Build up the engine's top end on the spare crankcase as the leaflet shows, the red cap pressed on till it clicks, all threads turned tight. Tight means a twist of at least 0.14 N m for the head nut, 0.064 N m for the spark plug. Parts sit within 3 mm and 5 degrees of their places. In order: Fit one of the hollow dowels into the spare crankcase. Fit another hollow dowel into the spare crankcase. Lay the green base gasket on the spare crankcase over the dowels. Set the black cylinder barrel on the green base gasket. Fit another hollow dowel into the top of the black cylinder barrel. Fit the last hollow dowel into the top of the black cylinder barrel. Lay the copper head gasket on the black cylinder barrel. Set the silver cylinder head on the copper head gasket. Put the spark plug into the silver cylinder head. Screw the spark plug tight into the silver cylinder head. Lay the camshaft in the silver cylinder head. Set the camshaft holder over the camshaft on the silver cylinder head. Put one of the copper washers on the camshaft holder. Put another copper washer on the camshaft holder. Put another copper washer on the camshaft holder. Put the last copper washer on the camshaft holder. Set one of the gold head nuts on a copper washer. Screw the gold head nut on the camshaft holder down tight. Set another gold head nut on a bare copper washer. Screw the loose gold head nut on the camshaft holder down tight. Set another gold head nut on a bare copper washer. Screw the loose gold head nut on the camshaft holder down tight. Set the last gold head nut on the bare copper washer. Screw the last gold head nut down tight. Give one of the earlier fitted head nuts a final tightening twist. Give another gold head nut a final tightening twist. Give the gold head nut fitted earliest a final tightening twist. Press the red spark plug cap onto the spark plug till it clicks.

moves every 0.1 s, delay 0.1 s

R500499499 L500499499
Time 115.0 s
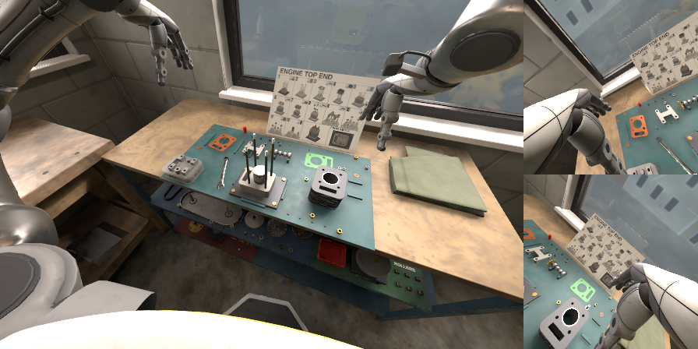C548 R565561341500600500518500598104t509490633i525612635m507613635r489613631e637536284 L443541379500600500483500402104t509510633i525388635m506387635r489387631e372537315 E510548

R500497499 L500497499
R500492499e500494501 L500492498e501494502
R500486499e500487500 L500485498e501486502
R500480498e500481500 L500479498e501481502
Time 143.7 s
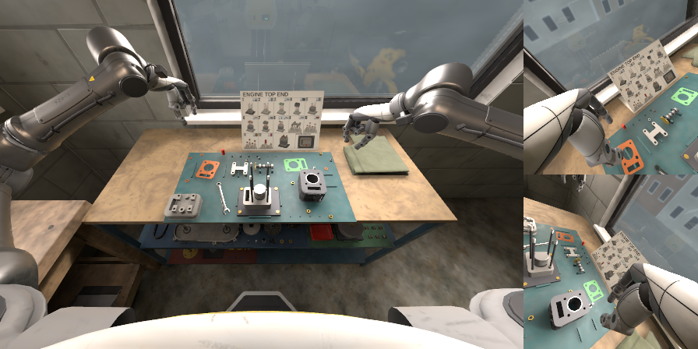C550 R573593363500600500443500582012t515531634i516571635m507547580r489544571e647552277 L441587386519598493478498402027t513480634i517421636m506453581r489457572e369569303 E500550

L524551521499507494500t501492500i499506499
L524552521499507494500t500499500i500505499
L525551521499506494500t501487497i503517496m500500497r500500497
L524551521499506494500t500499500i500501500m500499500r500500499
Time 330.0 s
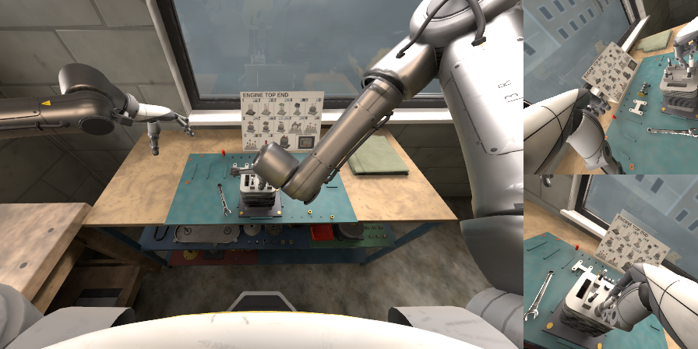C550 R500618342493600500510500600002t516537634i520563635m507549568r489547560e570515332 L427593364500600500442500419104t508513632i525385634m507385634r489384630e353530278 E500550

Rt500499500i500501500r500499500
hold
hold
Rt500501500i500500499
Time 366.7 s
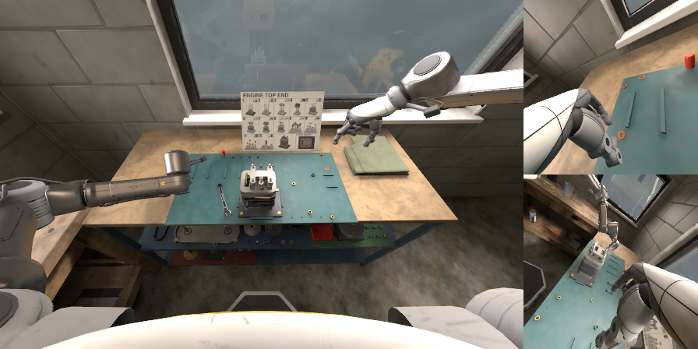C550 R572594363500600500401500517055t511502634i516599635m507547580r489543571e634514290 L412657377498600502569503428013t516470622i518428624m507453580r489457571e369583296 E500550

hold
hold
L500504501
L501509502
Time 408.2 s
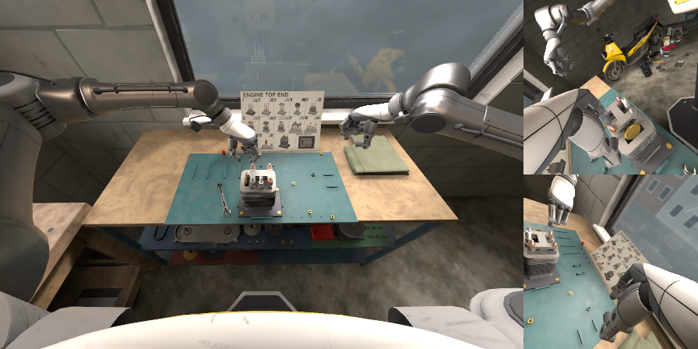C550 R572593363500600500443500582014t516530622i518572624m507547580r489544571e647552277 L479609361502600493400502505013t516470622i518428624m507453580r489456571e384540319 E500550

L448509534502459500500e468490473
L448512534502459500500e476489477
L450516533502458501500e481496481
L451521532502458501500e482514484
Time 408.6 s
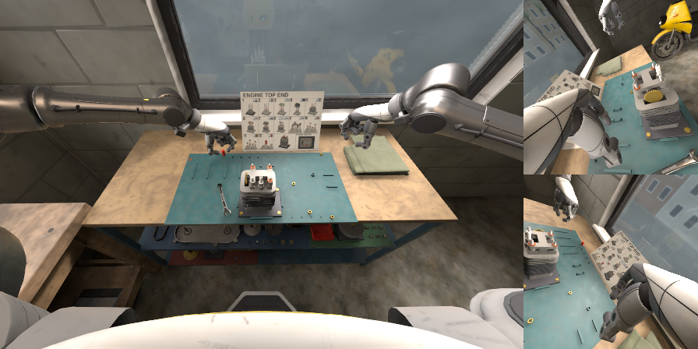C550 R572593363500600500443500582014t516530622i518572624m507547580r489544571e647552278 L457615377504600496416501446014t516470622i518428624m507453580r489456571e373536309 E500550

L454525530502458501500
L455529530503458501500
L456533529503459501500
L457535529502459502500
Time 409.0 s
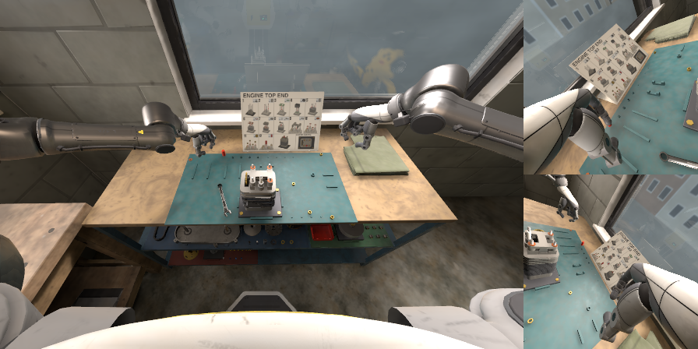C550 R572594363500600500443500582014t516530622i518572624m507547580r489544571e647552278 L438627390505600500461502408014t516470622i518428624m507453580r489456571e368551304 E500550

L458537529502458502500
L459537529502458502500e515540510
L459536529502459503500e522535516
L459535529501459503500e528533519
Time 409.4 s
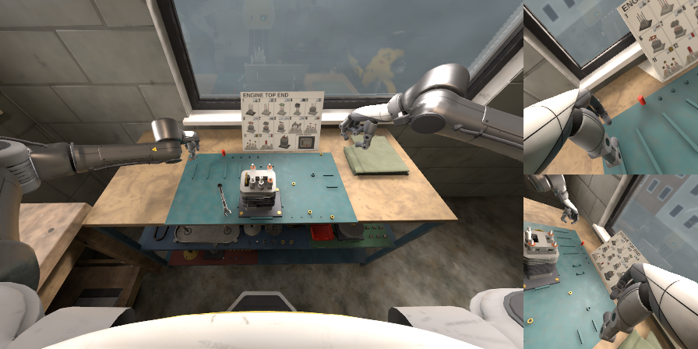C550 R572593363500600500443500582014t516530622i518572624m507547580r489544571e647552278 L420642403502600502521502402014t516470622i518428624m507453580r489456571e372566307 E500550

L462533527501461502500e533532521
L466529523501465502500e535528521
L475522517500474503500
L484514511500483503500
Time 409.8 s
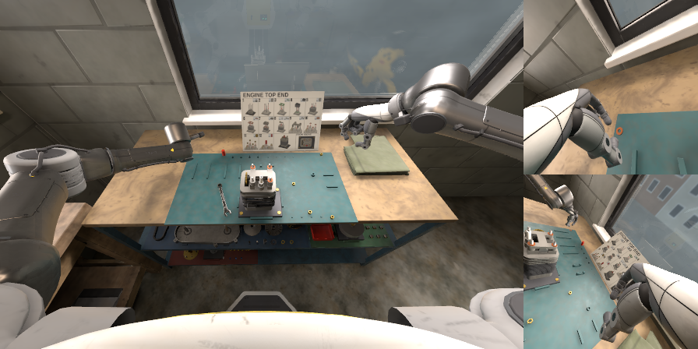C550 R572593363500600500443500582014t516530622i518572624m507547580r489544571e647552277 L405655413499600502564502423014t516470622i518428624m507453580r489456571e384577314 E500550

L492506505501491502500
hold
hold
hold
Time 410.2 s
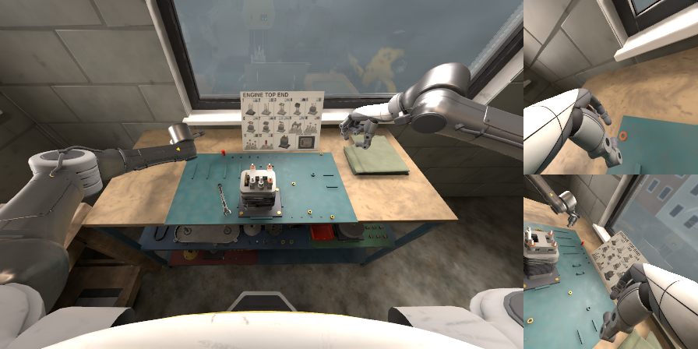C550 R572593363500600500443500582014t516530622i518572624m507547580r489544571e647552277 L403657414498600502570503429014t516470622i518428624m507453580r489456571e387579316 E500550

hold
hold
hold
L501499500
hold
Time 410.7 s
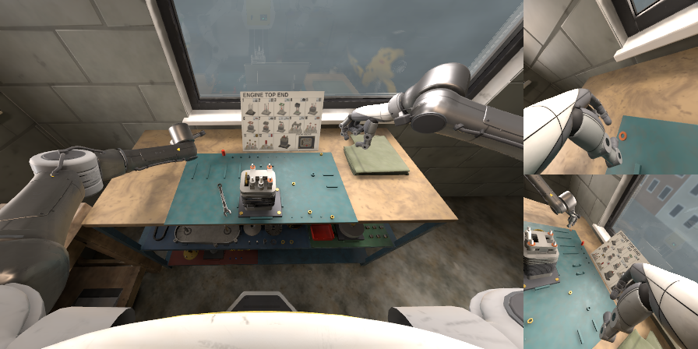C550 R572593363500600500443500582014t516530622i518572624m507547580r489544571e647552277 L404657414498600502570503429014t516470622i518428624m507453580r489456571e388579316 E500550

hold
hold
L500504499
L501509500
L501515501
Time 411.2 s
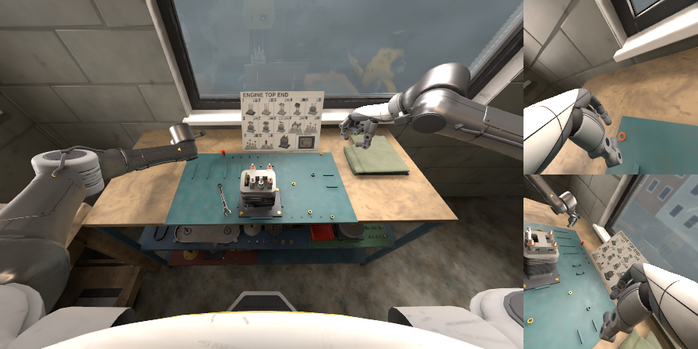C550 R572593363500600500443500582014t516530622i518572624m507547580r489544571e647552277 L404658415498600502570503429014t516470622i518428624m507453580r489456571e389580317 E500550

L501517502
L500516500
L500511499
L499505499
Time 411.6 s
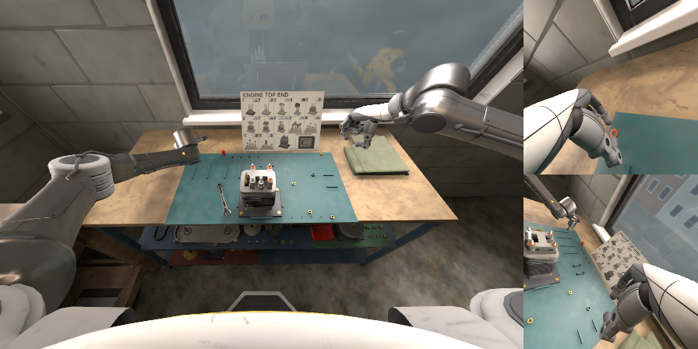C550 R572593363500600500443500582014t516530622i518572624m507547580r489544571e647552277 L404665416498600502570503429014t516470622i518428624m507453580r489456571e392584317 E500550

hold
hold
hold
Lt500497500i500503500
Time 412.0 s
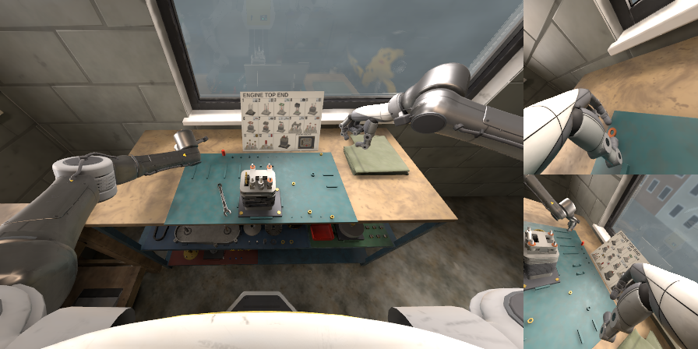C550 R572593363500600500443500582014t516530622i518572624m507547580r489544571e646552278 L404665416498600503570504429013t516470622i518428624m507453580r489456571e392585317 E500550

Lt501495500i501505500
hold
L500501498t501496500i501505500
Lt501496500i500504500
Li500504500
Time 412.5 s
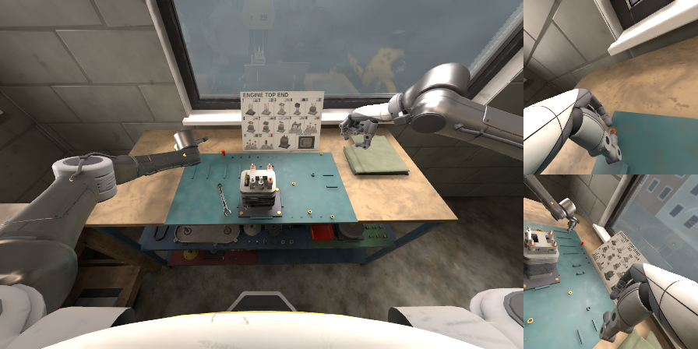C550 R572593363500600500443500582014t516530622i518572624m507547580r489544571e647552277 L404665416497600503570504429006t517465622i519434623m507453580r489456571e392585317 E500550

Lt501496501i500504501
L500501498t500496501i500504501
Lt500499500i500501500
Lt500496498i500504498m500500497r500500498
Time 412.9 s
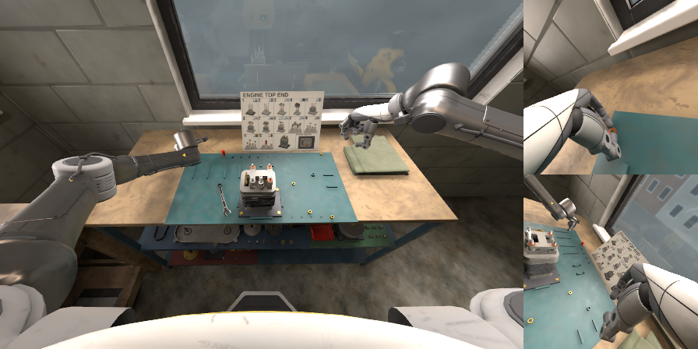C550 R572593363500600500443500582014t516530622i518572624m507547580r489544571e646552278 L404665416497600503570504429002t517463623i519436624m507453580r489456571e392584317 E500550

Li501504497r500500497
Lt501494498i501506498m500500496r500500497
L500501498m500500497r500500497
hold
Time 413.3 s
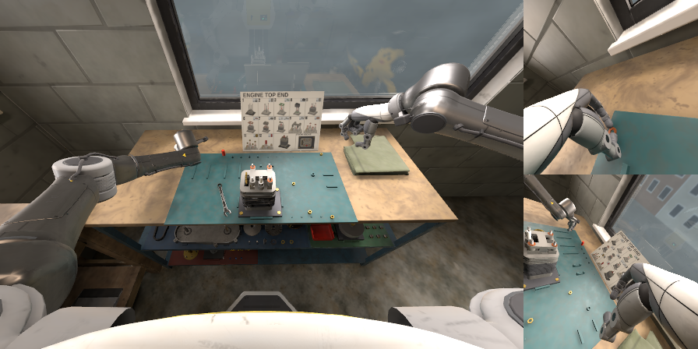C550 R572593363500600500443500582014t516530622i518572624m507547580r489544571e646552278 L404665416497600503570504429002t517463622i519436623m507453576r489456568e392585317 E500550

Lm500500497r500500497
L500496499t501495499i501505499m500500497r500499497
L500490498i500504499m500500497
L504481495500502499500t500496499i500503499m500499498r500499499
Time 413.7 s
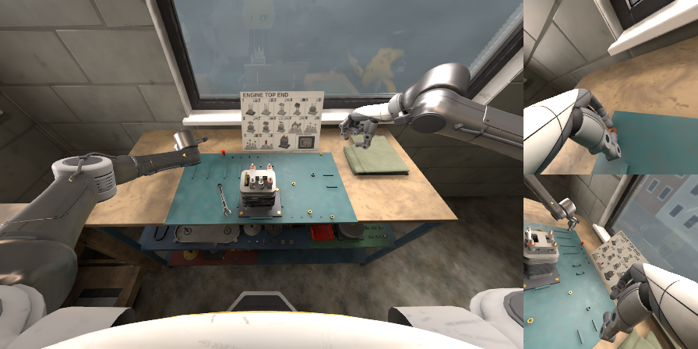C550 R572593363500600500443500582014t516530622i518572624m507547580r489544571e647552277 L404664416497600503570504429002t517462622i519436624m507453573r489456564e392584317 E500550

L511473488500507499500m500499500
L520469480500513500500m500500501r500500501
L529469473499519500500e475479489
L535471469499523500500e476479488
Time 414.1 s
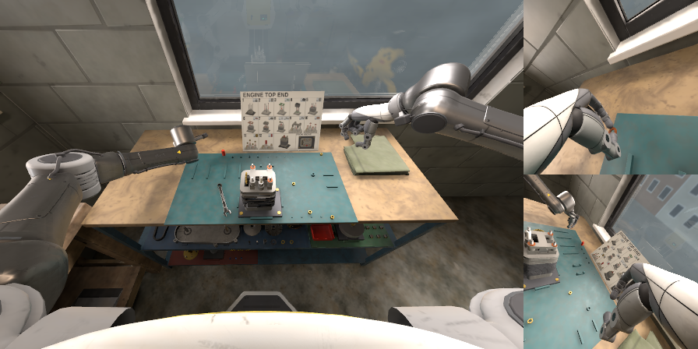C550 R572593363500600500443500582014t516530622i518572624m507547580r489544571e647552277 L411654410498600503560504420002t518462623i519436624m507452572r489455564e382576312 E500550

L537472468499524500500t500497499m500500501r500500501e479478489
L538473467499524499500t500497499
L538473467499524499500t500497499m500500501
L538475466499524499500t500497499m500500501
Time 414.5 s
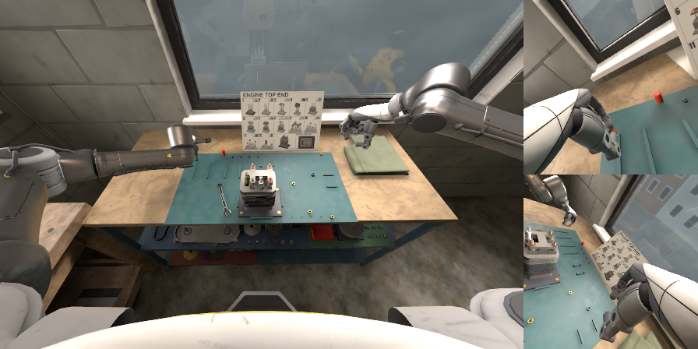C550 R572593363500600500443500582014t516530622i518572624m507547580r489544571e647552277 L427642397499600504529504404002t518462623i519436624m507453573r489455565e373568308 E500550

L539476465499525499500
L539477465499525499500
L539478466499524499500e496484499
L540478466499524500500e499483502
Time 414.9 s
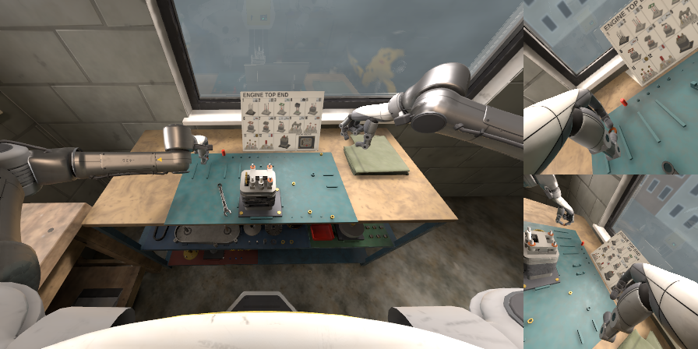C550 R572593363500600500443500582014t516530622i518572624m507547580r489544571e647552278 L443632383500600504494504400001t518462623i519436624m507453574r489455565e369562305 E500550

L541479465499524500500e501484504
L540479465499524499500e502483505
L540479465499524499500e505486507
L540478465499524500500e507484509
